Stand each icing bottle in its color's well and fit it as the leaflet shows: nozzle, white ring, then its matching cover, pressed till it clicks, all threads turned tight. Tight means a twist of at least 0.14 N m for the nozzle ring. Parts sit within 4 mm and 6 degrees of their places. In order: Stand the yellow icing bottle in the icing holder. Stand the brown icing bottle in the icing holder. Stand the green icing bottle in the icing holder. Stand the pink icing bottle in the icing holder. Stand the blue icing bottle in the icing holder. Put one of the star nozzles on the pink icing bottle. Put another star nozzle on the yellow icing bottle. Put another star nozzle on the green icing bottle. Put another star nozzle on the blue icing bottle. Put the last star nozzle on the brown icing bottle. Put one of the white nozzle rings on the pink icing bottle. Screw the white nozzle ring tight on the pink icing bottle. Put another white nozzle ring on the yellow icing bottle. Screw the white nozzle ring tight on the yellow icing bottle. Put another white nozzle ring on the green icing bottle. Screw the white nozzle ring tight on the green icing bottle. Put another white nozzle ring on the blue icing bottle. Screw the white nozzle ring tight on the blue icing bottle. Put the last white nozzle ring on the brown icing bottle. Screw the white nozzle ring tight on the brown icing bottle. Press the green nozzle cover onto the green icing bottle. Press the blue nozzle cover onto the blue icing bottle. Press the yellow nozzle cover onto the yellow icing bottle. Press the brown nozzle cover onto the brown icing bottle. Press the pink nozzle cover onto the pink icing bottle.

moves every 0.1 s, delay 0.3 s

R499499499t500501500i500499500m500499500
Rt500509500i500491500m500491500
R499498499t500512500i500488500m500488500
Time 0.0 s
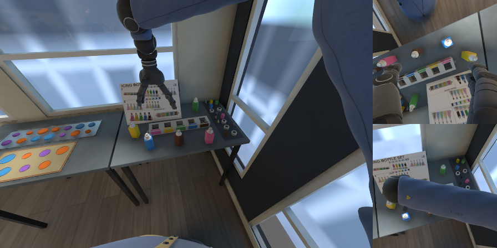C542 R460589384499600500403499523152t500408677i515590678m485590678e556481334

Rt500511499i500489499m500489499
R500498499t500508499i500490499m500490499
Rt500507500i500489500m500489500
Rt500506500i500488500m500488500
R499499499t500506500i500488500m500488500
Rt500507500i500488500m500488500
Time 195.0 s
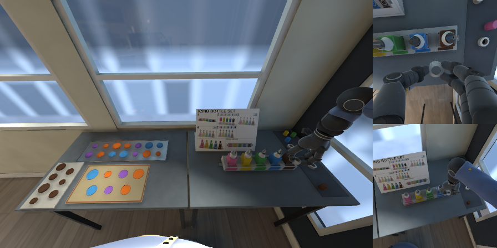C542 R640648340501600500600499492023t500477675i515523678m485522677e688538247

R455485523500474500500e480484541
R463493522499477501500t500528487i500474489e483490535
R473502517500482501500m500478491e487497527
R483506511500488501500
R493505504500494501500
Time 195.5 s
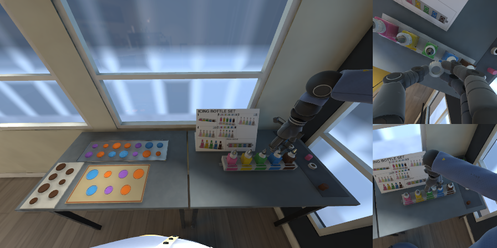C542 R614638353501600500588499547023t500477675i515523678m485522677e676522273

R498503500t500524490i500478491m500481493
Rt500519493i500481493m500484495
R498498499501500500500
hold
hold
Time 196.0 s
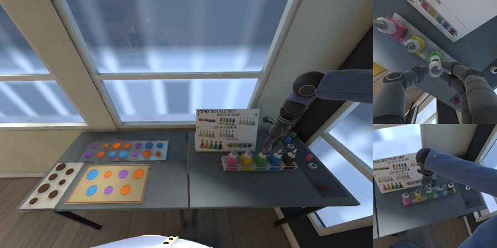C542 R609641356500600500582500557023t500477675i515523678m485522677e674522278

R499506499502500498500i500482494m500486495
R499513498503500497500
R498518498502500498500t500518493i500483494
R499520498501500499500
R499516499
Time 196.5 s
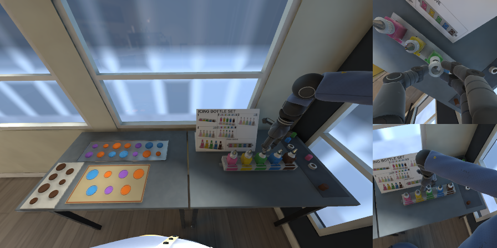C542 R609643356502600502582497557024t500476675i515523678m485522677e674523278

R499511499
R499506499
R499503499
hold
hold
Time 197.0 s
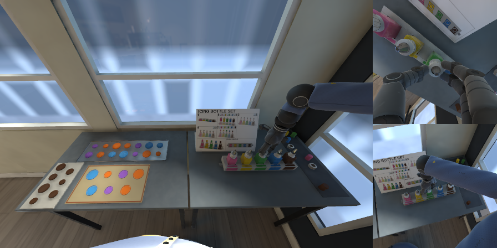C542 R609653356503600503582496557024t500476675i515523678m485522677e674528280

hold
R498499500500519500500e499501502
R498499501500539500500
R498499501500546499500t500519493i500482494m500485495
R498499501501548499500t500522491i500480492m500483493e498505506
R498499501501548499500t500525489i500478491m500481492
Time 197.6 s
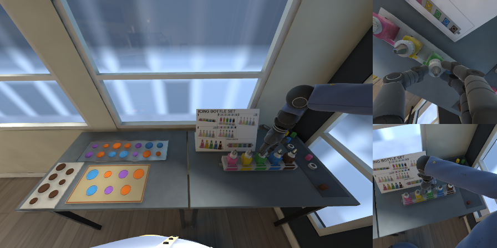C542 R609653356503600503588496547024t500476675i515523678m485522677e674528281

R499499501500548500500t500526489i500477491m500480492
R499499501500548500500m500480492e500508503
R499499501501548499500
R499499501501548499500e501505500
R500499500500548500500
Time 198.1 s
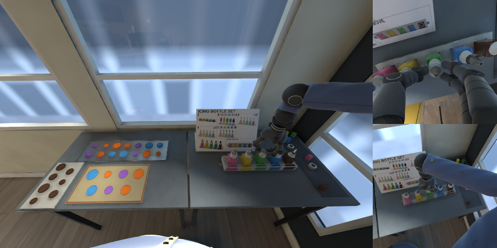C542 R609653357504600498587496451023t500476675i515523677m485522677e673531284

R500499500500548500500
R500499500500548499500e504508497
R500499500500548499500
R500499500500548499500
R501499499500548500500e506508492
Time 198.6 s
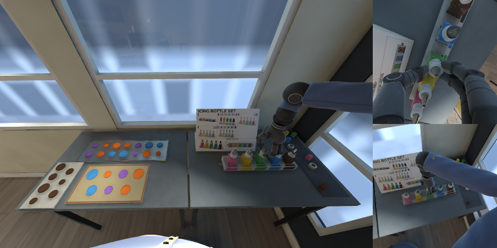C542 R610653357502600496523496403023t500476675i515523677m485522677e674534283

R501499498501548500500
R500499498501548499500
R500499498500548499500e505510493
R500499498500548500500
R499499498500548500500e506506490
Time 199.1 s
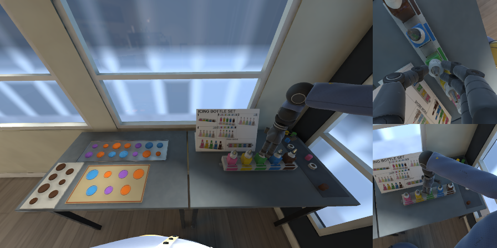C542 R610654357498600496430496429023t500476675i515523677m485522677e677539280

R499499498500547500500
R498499498501546500500
R498499498501546500500e504508493
R498499498500546500500
R498499498500546500500e503505495
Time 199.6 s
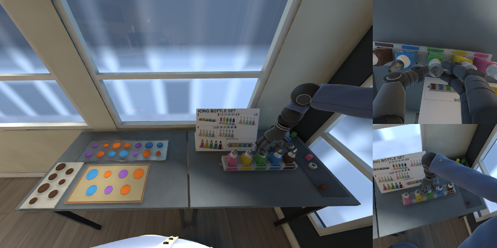C542 R611653357496600499401496511023t500476675i515523677m485522677e679542276

R497499498500546500500
R497499498500546500500
R497499498501546499500e501504499
R497499499501545499500
R497499499500544500500
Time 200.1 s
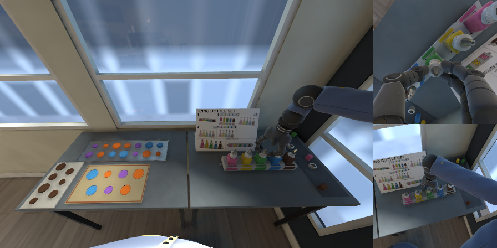C542 R610653356497600503446496584023t500476675i515522677m485522677e680545274

R497499499500544500500e499503503
R497499500501541500500
R497499500501526500500
R499499499
hold
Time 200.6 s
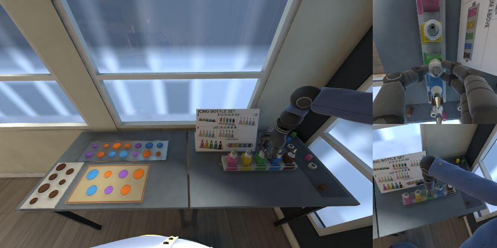C542 R610654356500600504527496596023t500476675i515522677m485522677e680547276

hold
Rt500518493i500484494m500486495e499496500
R498500499t500506498i500494498m500495498
Rt500499500i500501500m500501500e499491499
R499499499t500498500i500502500m500502500
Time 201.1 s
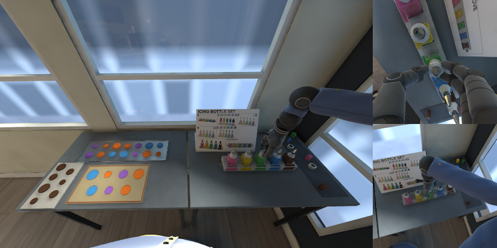C542 R610654356501600505541496591023t500476675i515522677m485522677e679546276

Rt500497500i500503500m500503500
R499499499500497500500t500497500i500503500m500503500
R499499499499481500500e500497499
R500498499499465500500t500499500
R500498500499457500500t500501500
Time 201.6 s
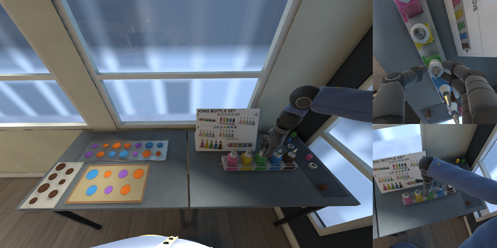C542 R610653356501600505541495591030t500473676i515526678m485525677e679542276

R500499500499455500500t500501500e500497499
R500499500499454500500
R500498500499453499500t500499500i500502500m500501500
R500498501499454499500t500498501m500502501e498498504
R499498501499454499500
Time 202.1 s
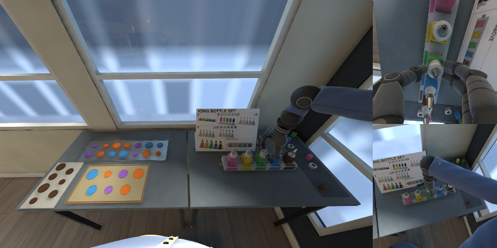C542 R610654356499600503480497598032t500472676i515527678m485527677e679540276

R499498500500454499500e497493503
R499499500500454499500t500499500m500501500
R498498500499453499500
R498499500499452499500e498496504
R499499500500452500500
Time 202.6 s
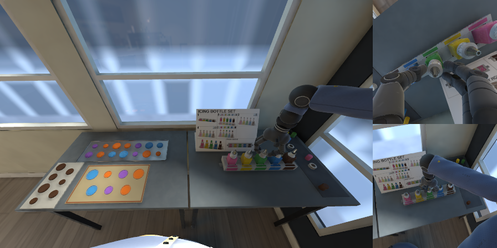C542 R610654356499600501412499547036t500470677i515529678m485529678e678538278

R499498500500453500500e499495500
R499498500500454500500
R498498500500453500500
R498498500500452500500e499496501
R498498500500452500500
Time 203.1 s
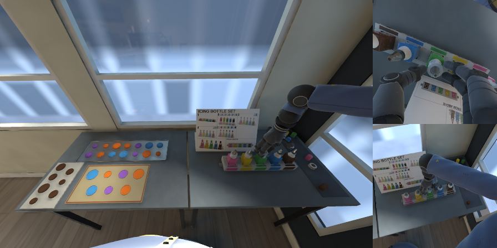C542 R610654357500600500413500451037t500469676i515529678m485529678e676534280

R498498500500452500500e498494501
R498499499500452500500
R498498499500452500500
R498499499500453500500e499495500
R498499499500453500500
